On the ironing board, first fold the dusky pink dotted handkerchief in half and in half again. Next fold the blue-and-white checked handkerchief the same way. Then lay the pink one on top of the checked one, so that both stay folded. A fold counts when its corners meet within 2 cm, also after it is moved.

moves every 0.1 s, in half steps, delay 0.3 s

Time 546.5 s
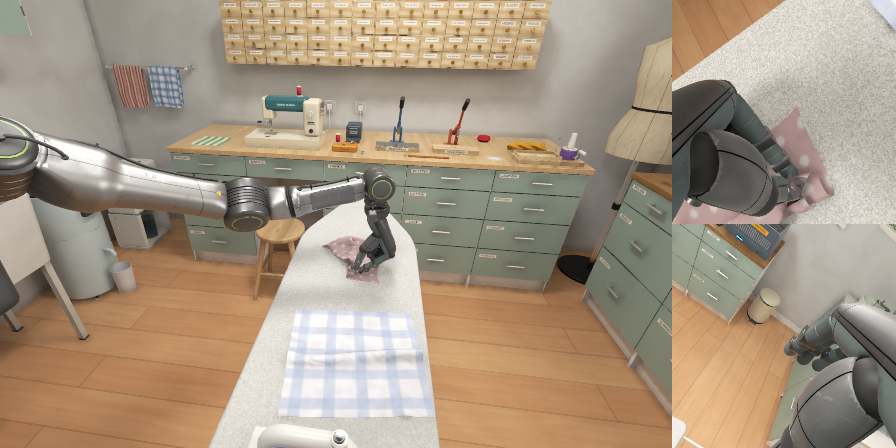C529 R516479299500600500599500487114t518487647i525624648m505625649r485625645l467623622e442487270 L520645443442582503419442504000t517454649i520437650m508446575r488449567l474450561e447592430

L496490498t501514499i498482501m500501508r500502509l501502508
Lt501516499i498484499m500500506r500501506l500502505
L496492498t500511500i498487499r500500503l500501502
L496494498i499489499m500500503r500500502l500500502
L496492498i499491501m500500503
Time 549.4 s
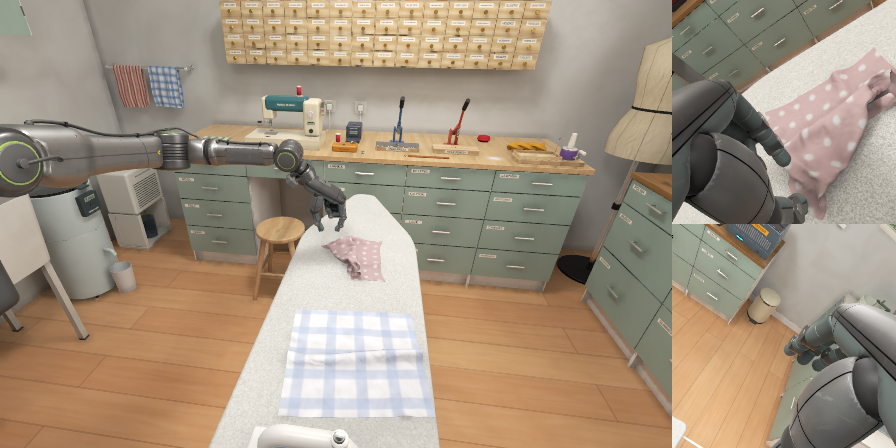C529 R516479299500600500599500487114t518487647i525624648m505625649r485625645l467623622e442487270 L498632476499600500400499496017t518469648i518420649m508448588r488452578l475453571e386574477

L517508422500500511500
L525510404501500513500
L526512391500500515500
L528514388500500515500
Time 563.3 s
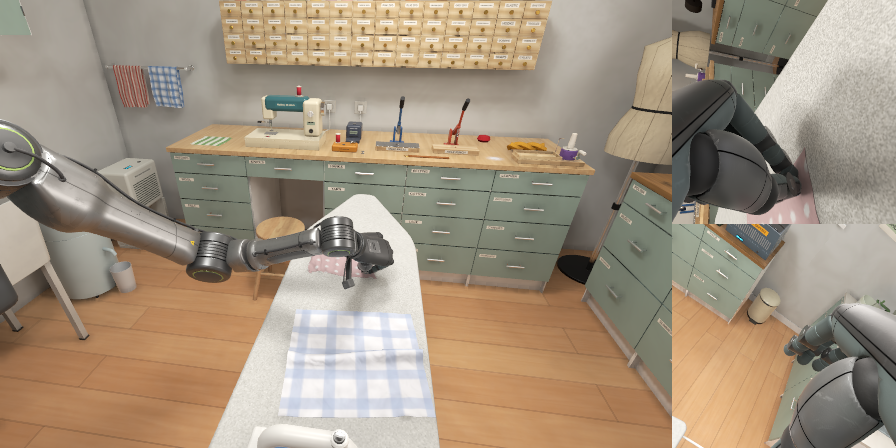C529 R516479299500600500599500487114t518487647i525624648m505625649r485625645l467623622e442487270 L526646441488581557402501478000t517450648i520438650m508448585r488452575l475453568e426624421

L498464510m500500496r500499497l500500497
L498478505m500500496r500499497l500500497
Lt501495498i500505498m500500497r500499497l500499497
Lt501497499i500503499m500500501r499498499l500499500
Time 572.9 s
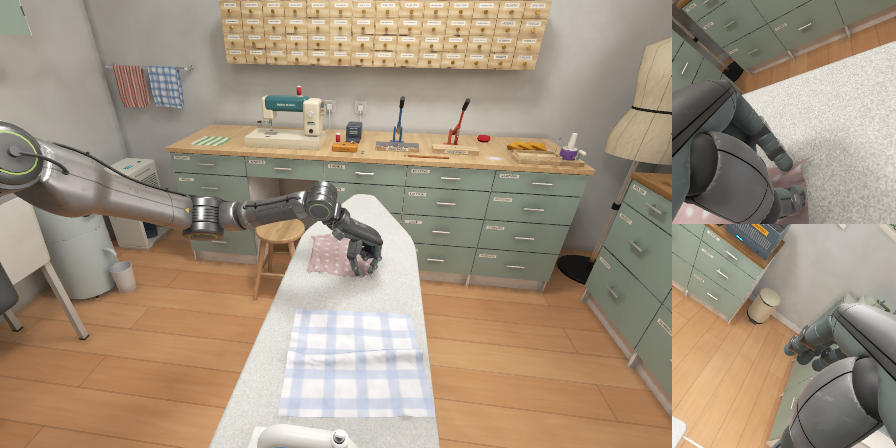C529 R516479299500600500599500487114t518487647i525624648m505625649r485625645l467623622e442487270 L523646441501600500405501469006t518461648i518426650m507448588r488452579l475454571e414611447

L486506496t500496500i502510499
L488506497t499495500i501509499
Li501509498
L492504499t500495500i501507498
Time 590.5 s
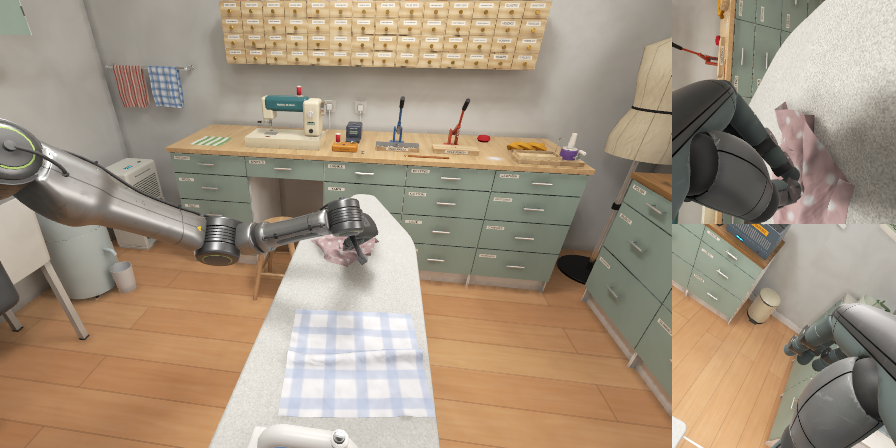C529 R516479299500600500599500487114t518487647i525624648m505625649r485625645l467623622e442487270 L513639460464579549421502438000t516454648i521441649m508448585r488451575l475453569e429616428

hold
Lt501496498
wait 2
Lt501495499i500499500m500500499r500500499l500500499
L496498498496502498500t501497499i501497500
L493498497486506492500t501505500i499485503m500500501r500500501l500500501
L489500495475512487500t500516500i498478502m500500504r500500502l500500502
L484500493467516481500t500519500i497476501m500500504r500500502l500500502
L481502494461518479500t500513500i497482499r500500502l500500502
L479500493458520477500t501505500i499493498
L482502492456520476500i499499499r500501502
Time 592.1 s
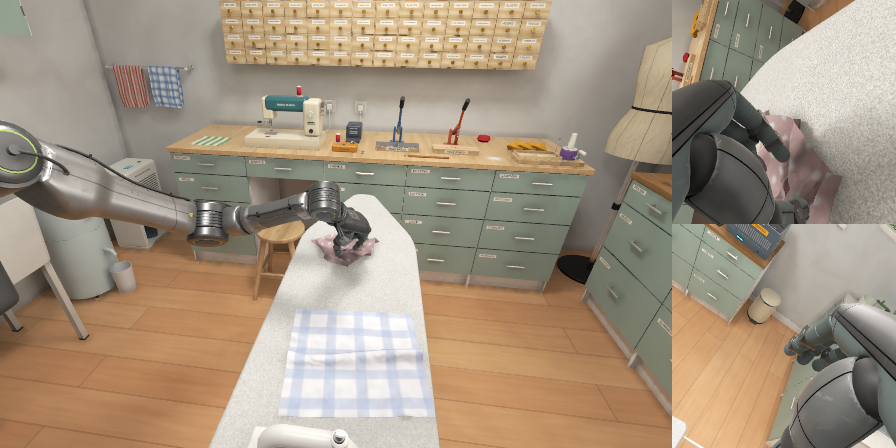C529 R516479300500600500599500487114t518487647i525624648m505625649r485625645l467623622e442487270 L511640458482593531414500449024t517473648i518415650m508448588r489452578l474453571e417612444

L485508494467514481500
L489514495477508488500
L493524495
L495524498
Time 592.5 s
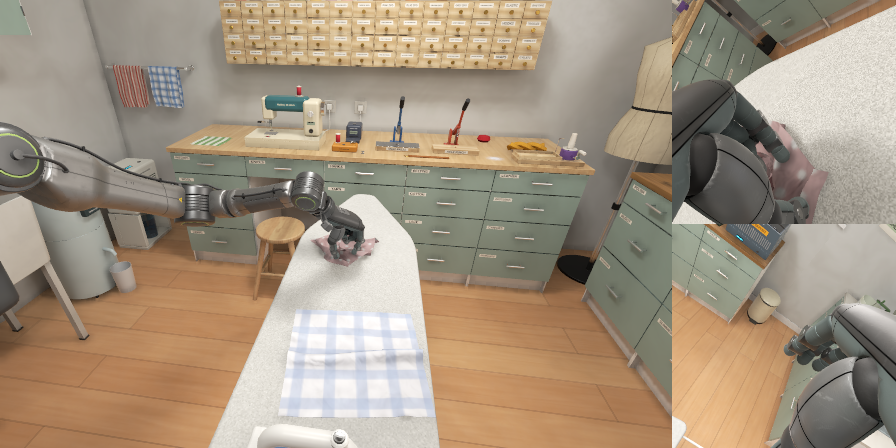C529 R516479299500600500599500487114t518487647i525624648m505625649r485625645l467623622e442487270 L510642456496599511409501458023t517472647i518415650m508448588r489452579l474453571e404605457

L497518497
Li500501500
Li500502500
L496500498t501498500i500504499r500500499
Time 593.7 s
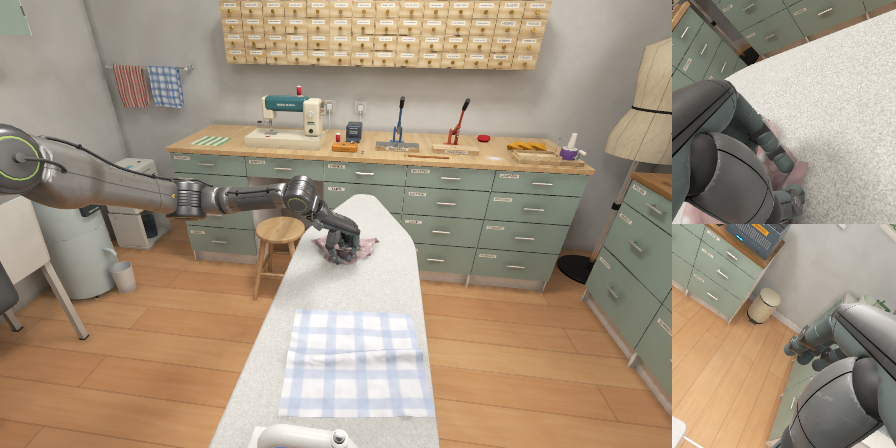C529 R516479299500600500599500487114t518487647i525624648m505625649r485625645l467623622e442487270 L509647455502600501407502462007t519462646i519427648m508448585r488452576l475453569e399604460

hold
Lt500503501i500499501
L498502499t500496500i500502500
L498504499t500495500i500505500
L500506500t500494500i500506500
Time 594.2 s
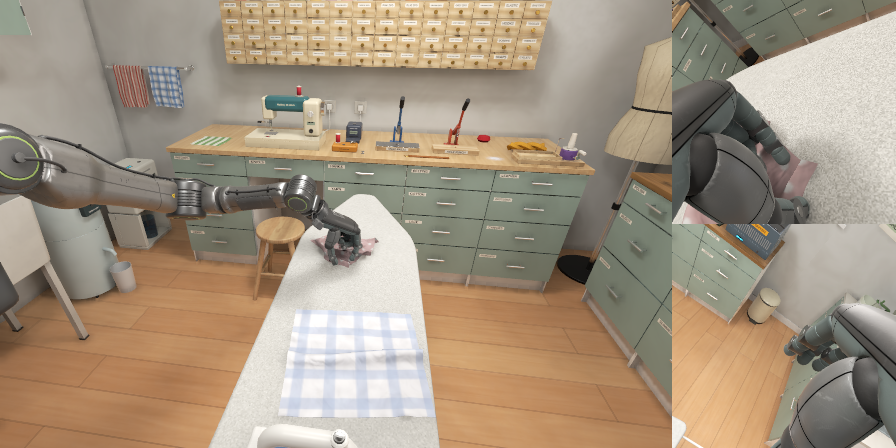C529 R516479299500600500599500487114t518487647i525624648m505625649r485625645l467623622e442487270 L509646455502600501407502462021t518472648i518417649m508448588r488452578l475453571e399604460

L502506501t500494500i500505500
L504506502t500493499i500505500
Lt500491499i500506500
L504506502i500505500
L504506502i501506500
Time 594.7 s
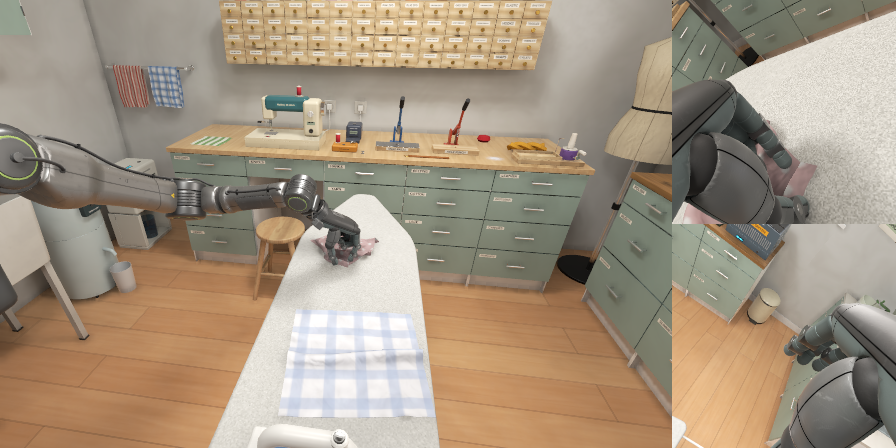C529 R515478299500600500599500487114t518487647i525624648m505625649r485625645l467623622e442487270 L509646455501600500407501462017t518471649i518423649m508448588r488452578l475453571e399604460

L504506502t501492499i501506500
L503506503i501506500
L503506503t501492500i501506500
L504506502t500494500i500506500
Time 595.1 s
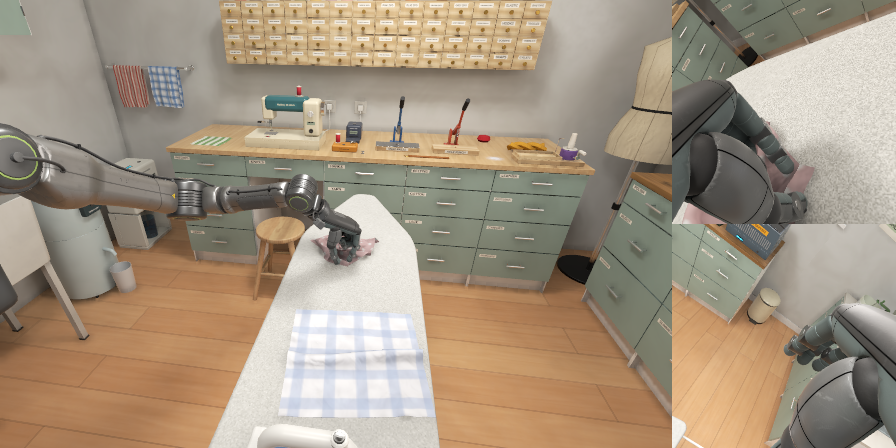C529 R516479299500600500599500487114t518487647i525624648m505625649r485625645l467623622e442487270 L509646455501600500407501462010t517466649i519430650m508448588r488452578l475453571e400604459

L502506501t500493500i501507499
Lt500491499i501506498
L501508503t500490499
Lt500490499
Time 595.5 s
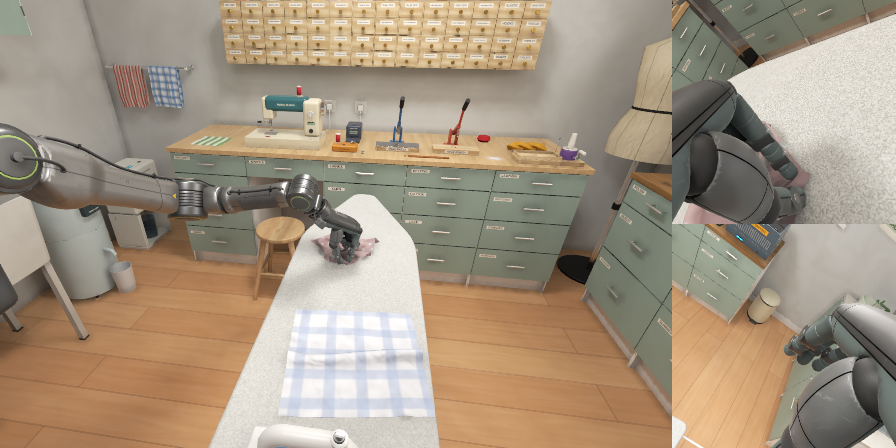C529 R516479299500600500599500487114t518487647i525624648m505625649r485625645l467623622e442487270 L510646455501600500407501462002t518462649i520437650m508448588r488452578l475453571e401604459

L499504502t500489499
L499498502t500489499
L499486506t501491498i500499500
L499472517t501487496i501505499r500500499l500500499
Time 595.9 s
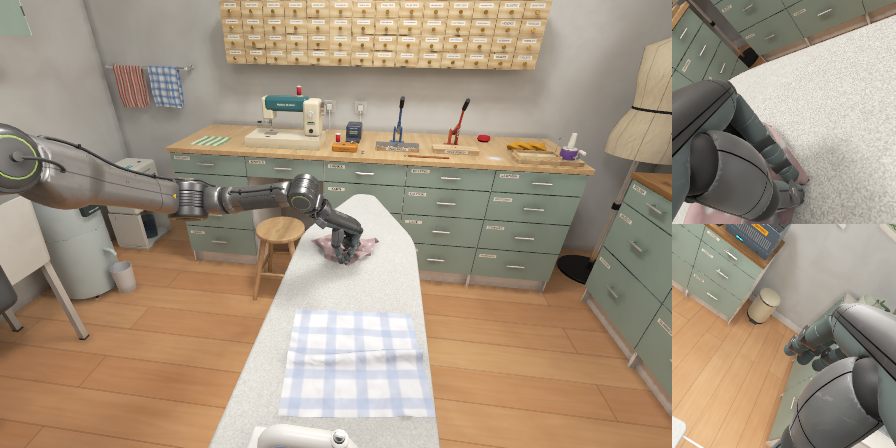C529 R516479299500600500599500487114t518487647i525624648m505625649r485625645l467623622e442487270 L511646455501600500407501462000t517458650i520440649m508448588r488452578l475453571e401604459

L498456523t502484494i502512496m500500496r500500497l500500497
L499448528t502483494i502517494r500500496l501500497
L497456521m500500496r500500496l501499497
L498470514i503517494m500500496r500500497l501499497
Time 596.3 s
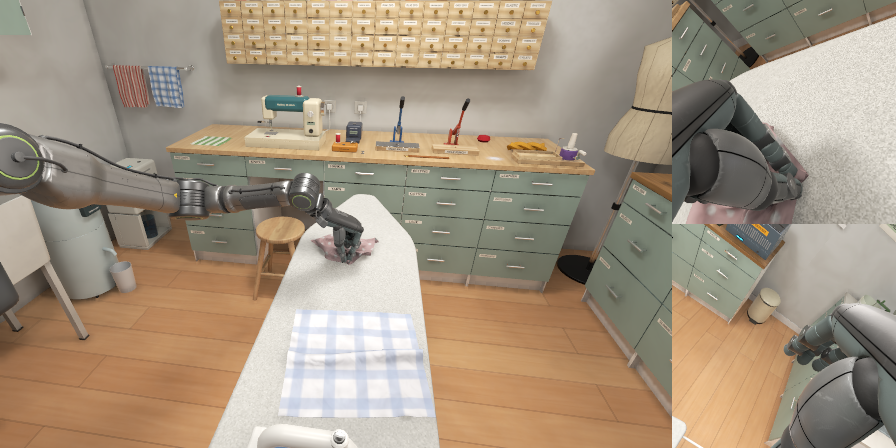C529 R516479300500600500599500487114t518487647i525624648m505625649r485625645l467623622e442487270 L511645456501600501407501462000t517451649i520436650m508448588r488452578l475453571e401603460

Lm500500496r500500497l500499497
Lm500500496r500500497l500500497
Lm500500496r500499497l500500497
Lm500500496r500499497l500499497
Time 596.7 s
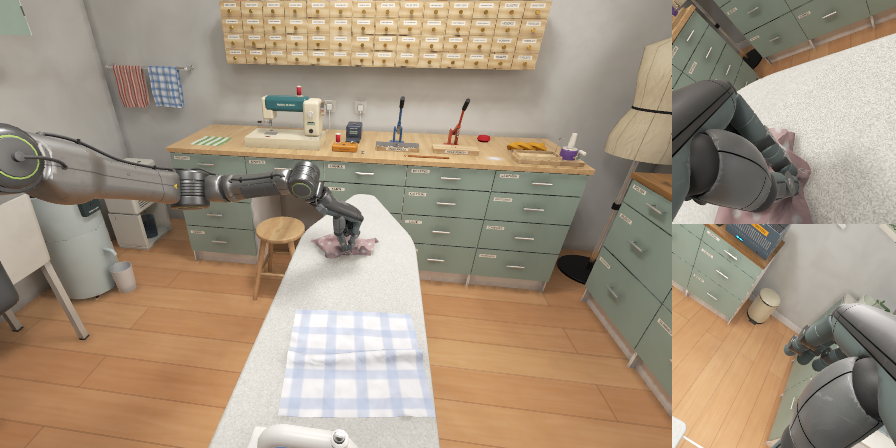C529 R516478299500600500599500487114t518487647i525624648m505625649r485625645l467623622e442487270 L511639460502600501407502462000t516449648i519436650m508448582r489452573l475452566e401597463

Lm500499497r499499497
L489490500493500497500m500499498r499499498l500499498
L479480502481502494500m500499499r499498499l500499499
L469470506469504491500m500499499r500498499
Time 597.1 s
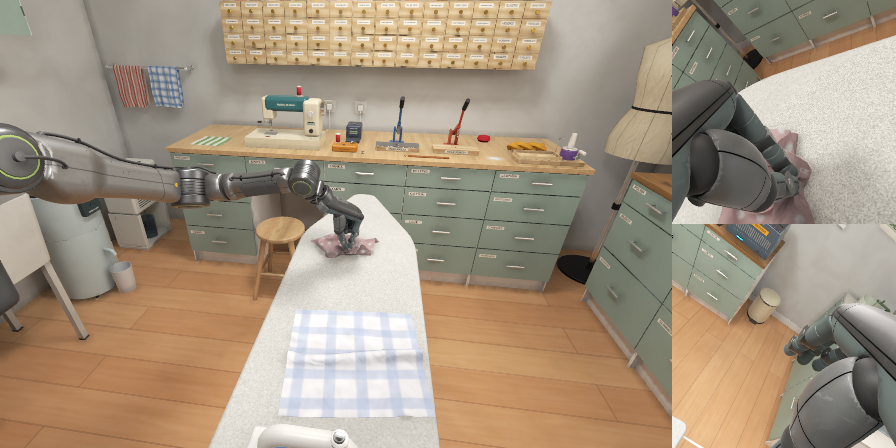C529 R516479299500600500599500487114t518487647i525624648m505625649r485625645l467623622e442487270 L511638461502600501407502462000t516449648i519437650m508448577r489452569l475452562e401596463

L461462509459506488500
L459462513456506487500r500499499
L460466517454506486500
L462472522454504484500
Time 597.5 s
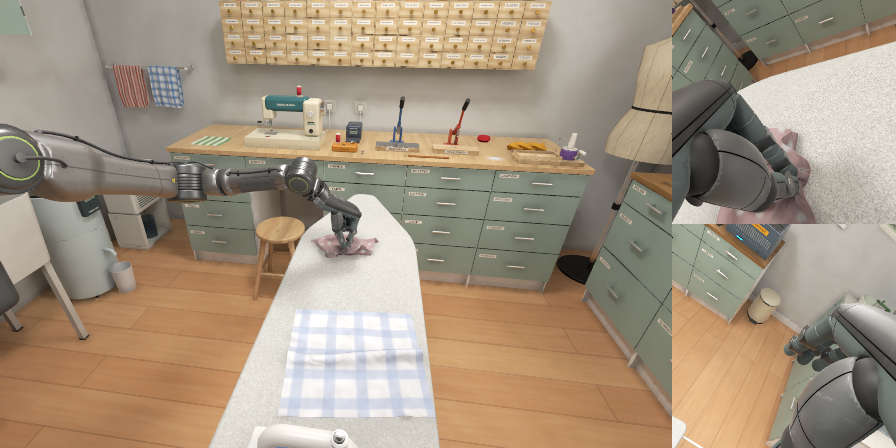C529 R516479299500600500599500487114t518487647i525624648m505625649r485625645l467623622e442487270 L509636461504600494407501463000t516449648i519437650m508447575r488450567l474450561e397592467

L463478525453504483500
L464482528454504484500t503496498i501505498m500501502r500500501l501501501
L466486528456504485500m500501505r500501504l501502504
L473488525466502487500t503492497i501509497m500501506r500502505l501502505
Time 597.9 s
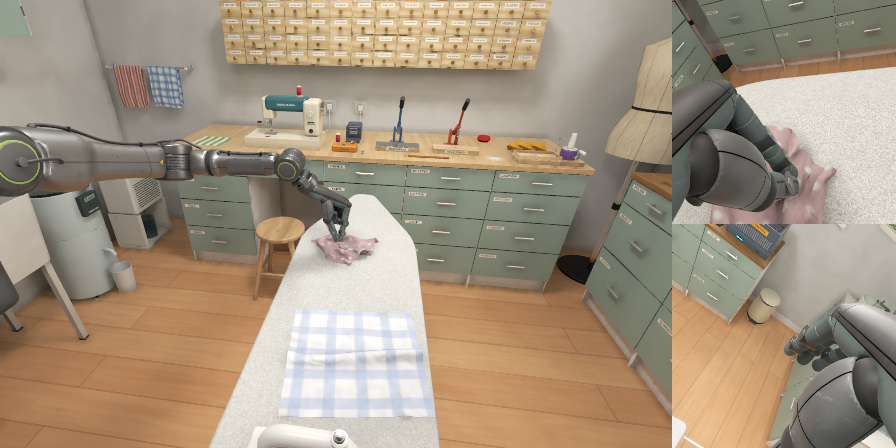C529 R516478299500600500599500487114t518487647i525624648m505625649r485625645l467623622e442487270 L504631462510595470406499466000t516449648i520438650m508446575r488449567l474450561e387579475

Lt503489496i502512496m500500501r499500500l500500501
Lt502496499i501506499m500500498r500499498l500499498
Li501505499m500500499r500499499l500499499
L496496498m500500501r500500501l501500501
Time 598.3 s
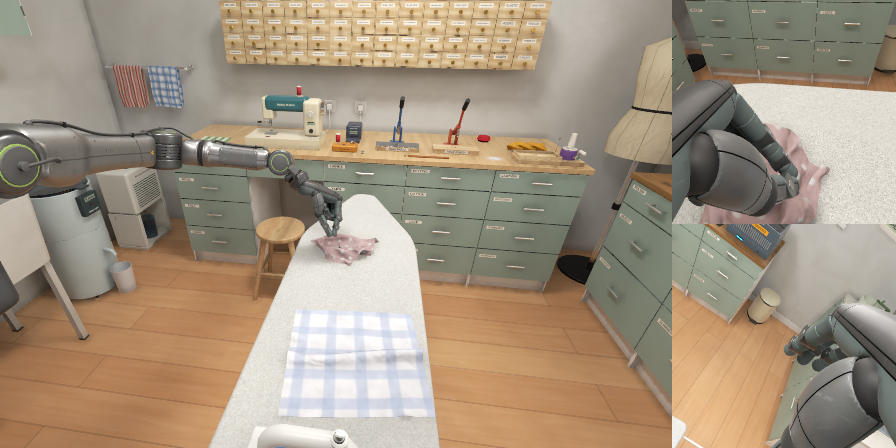C529 R516479299500600500599500487114t518487647i525624648m505625649r485625645l467623622e442487270 L499629465516585449405500469000t516450648i520437650m508447579r488451571l475452564e380573478

Lt502496499i501504499m500500502r500501502l501501502
Lt501498499i500501500m500501504r500501503l501501503
Lm500501505r500501504l500501504
Li500502499m500500504r500501504l500501503
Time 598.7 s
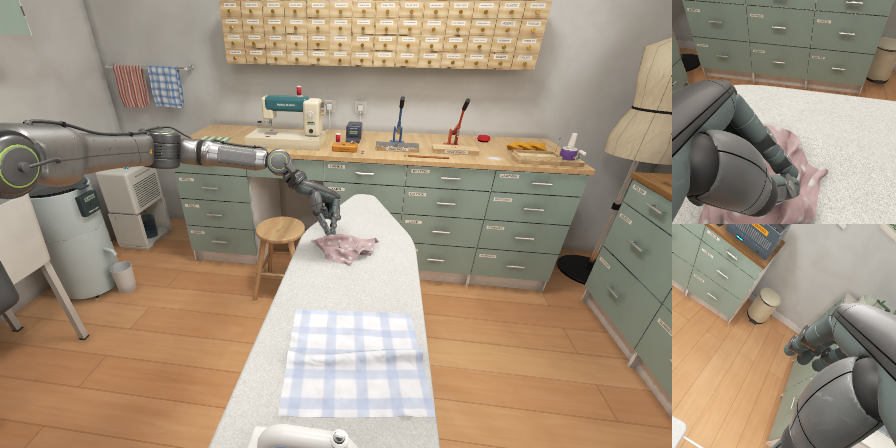C529 R516479299500600500599500487114t518487647i525624648m505625649r485625645l467623622e442487270 L499629466518582446405500468000t516451648i520438650m508447579r488450570l474451564e379573478

Lt502496498i501503499
Lt502496499i501501500
Lt502497499i500498500m500500501
Lt501495499i500501500
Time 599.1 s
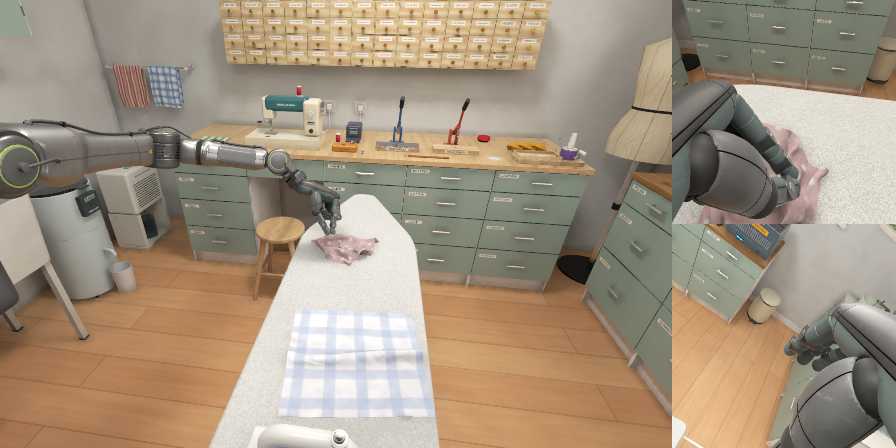C529 R516479299500600500599500487114t518487647i525624648m505625649r485625645l467623622e442487270 L498629466518582446405500468000t516452648i520439650m508448584r488451574l474453568e379573478

Lm499500500r500500499
Lt501495498m500500499l501500499
Lm500500498r500499498
L502498496506500501500t501498499i500501500r500500499
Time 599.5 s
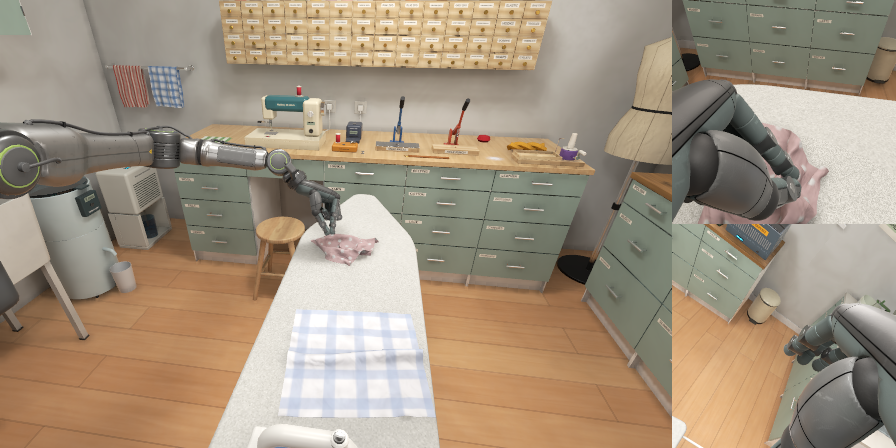C529 R516479299500600500599500487114t518487647i525624648m505625649r485625645l467623622e442487270 L498629466518582446405500468000t517453648i521439649m508448585r488452575l474453568e379573478

L508500497518502504500t501509500i499490501m500500501r500500502l500500501
L517504497529506508500t501520500i498480500m500500504r500501503l500500502
L525504498539508511500t501521500i498483499m500500505r500501503
L528506497545508511500i498485498r500500503l500500502
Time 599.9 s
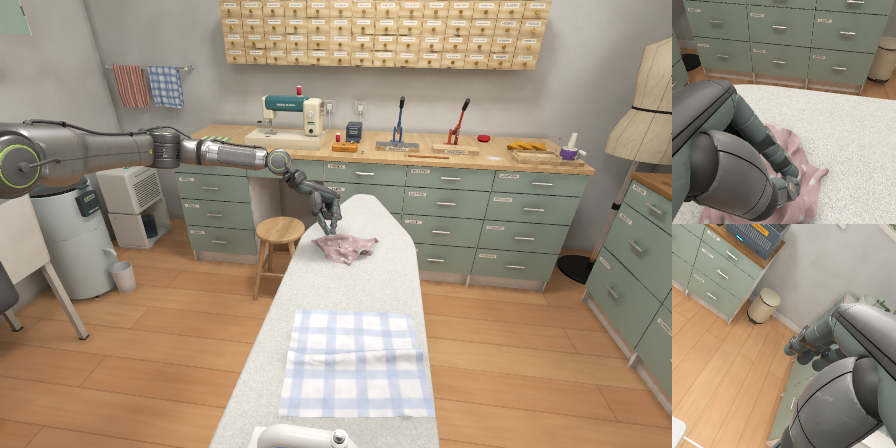C529 R516479299500600500599500487114t518487647i525624648m505625649r485625645l467623622e442487270 L499629466518583447405500468000t516452647i521437650m508448583r488452574l475453567e379573478

L530506496547508512500t500505500l500500502
L529508498547506512500
L529506498547506512500
L528508497547506512500
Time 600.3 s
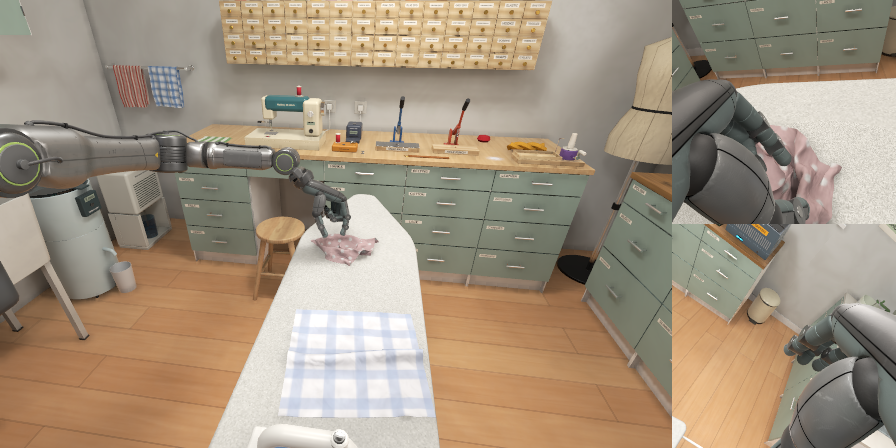C529 R516479299500600500599500487114t518487647i525624648m505625649r485625645l467623622e442487270 L502631466511592464404500473023t518473647i518417650m508448588r489452578l474453570e384575476

L526506496545508511500t500499501
L521506496535506509500
L512502497522504505500t500499500
hold
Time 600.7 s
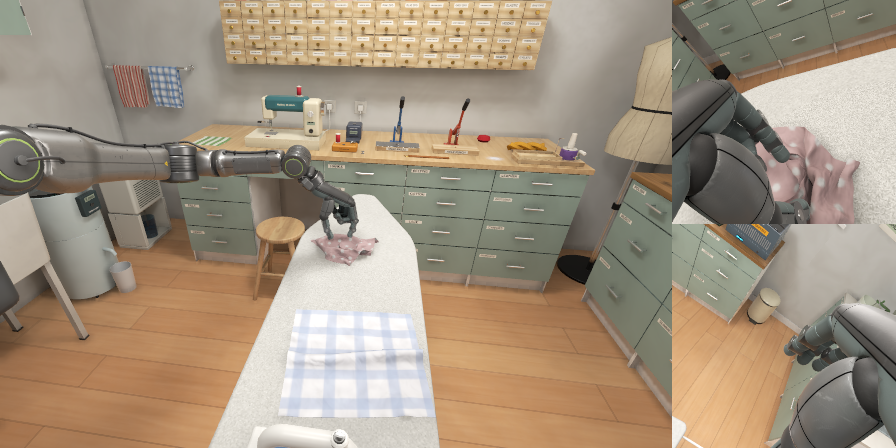C529 R516479299500600500599500487114t518487647i525624648m505625649r485625645l467623622e442487270 L507633468503599487403500476025t518474648i518415650m508448588r488452579l474453571e392582473

hold
hold
hold
hold
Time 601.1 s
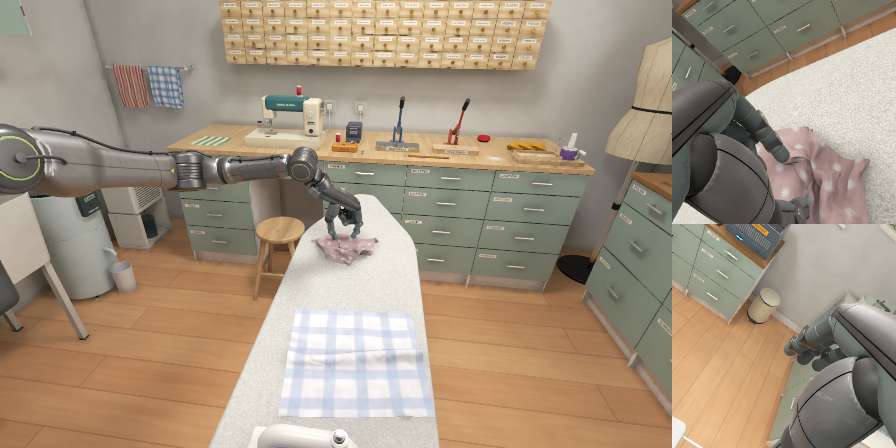C529 R516479299500600500599500487114t518487647i525624648m505625649r485625645l467623622e442487270 L509634468500600499402500478024t518473648i518415650m508448588r488452579l474453571e398587469

L499504488501488498500t500497500i500502500
L501512478501476498500i500504499m500500499r500500499
L501518468501464498500t500500501i500501500m499500500r499500500
L501522463503458499500t500501500i500501500
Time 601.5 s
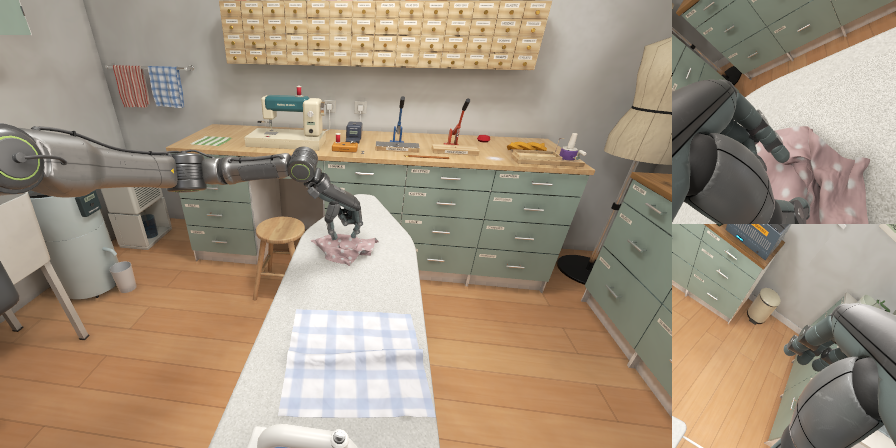C529 R516479299500600500599500487114t518487647i525624648m505625649r485625645l467623622e442487270 L509634468500600500402500478024t518473648i518415650m508448588r488452579l474453571e398587469

L502522461503454499500t500495499i500506499m500500499r500500499l501500499
L503524460503452499500t500499500i499501500m501500500r501500500l501500500
L502524461501452498500
L501522463501456498500m500500501r500500501
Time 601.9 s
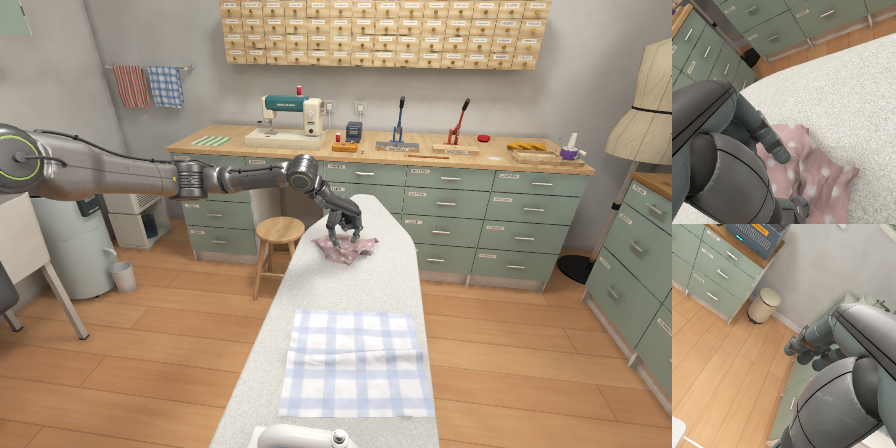C529 R516479299500600500599500487114t518487647i525624648m505625649r485625645l467623622e442487270 L509637464500600500408500461021t518471648i518417649m507448588r488452579l474453571e399592466

L500522471501466498500i500499500
L498524479502478501500
L499526488
L499526493
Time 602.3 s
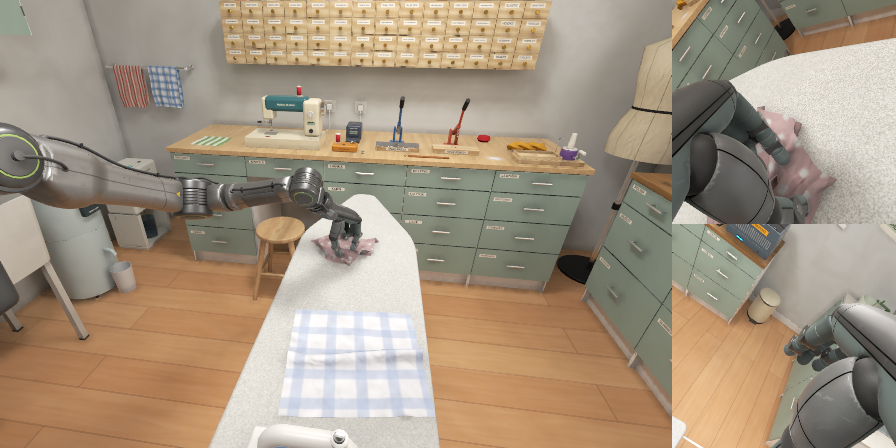C529 R516479299500600500599500487114t518487647i525624648m505625649r485625645l467623622e442487270 L510641458501600500421501439020t518470648i517417650m508448588r489452579l475453571e404602459

L497520497500498500500i500501500
hold
hold
hold
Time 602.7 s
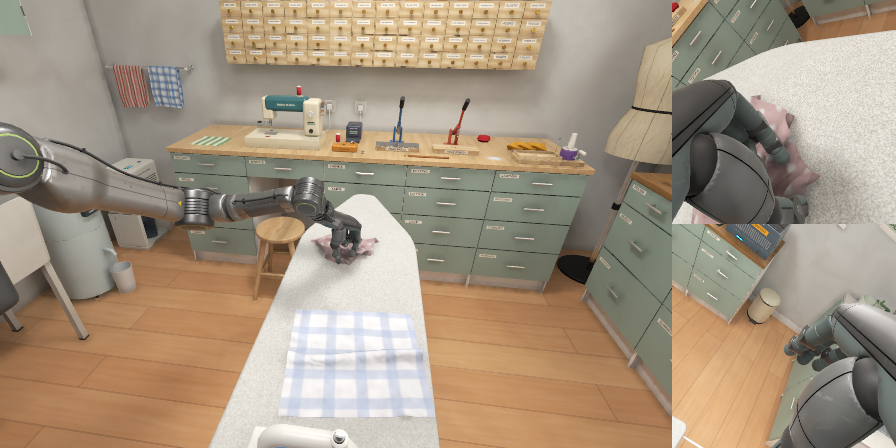C529 R516479299500600500599500487114t518487647i525624648m505625649r485625645l467623622e442487270 L510645456501600501425501434020t518470648i518417649m508448588r488452579l475453571e406608454

Li500501500
hold
L498502499t501498500i500503500
Lt500495500i500506500
L500502500i500507500
L500504500500500500500t500494500i500507500
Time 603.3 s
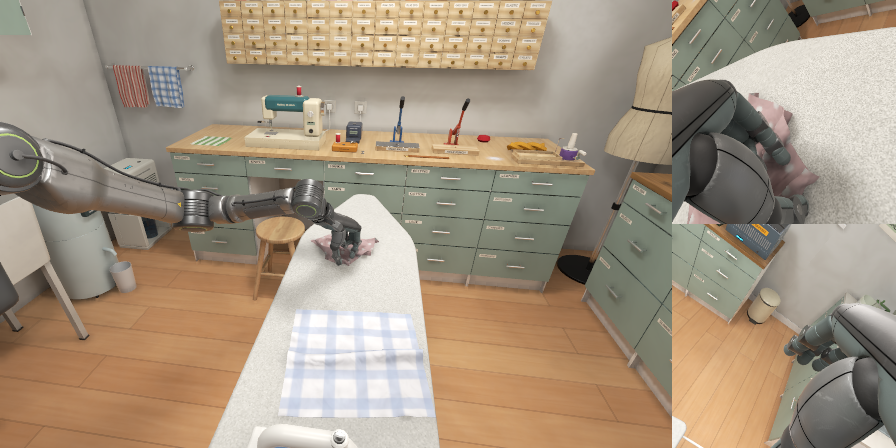C529 R516479299500600500599500487114t518487647i525624648m505625649r485625645l467623622e442487270 L510646456501600501425501433019t517470648i518418650m508448588r488452579l475453571e406609453

Lt501494500i501507500
Lt501493499i501507499
L499504502t501492499i501507499
Lt501492499i501506500
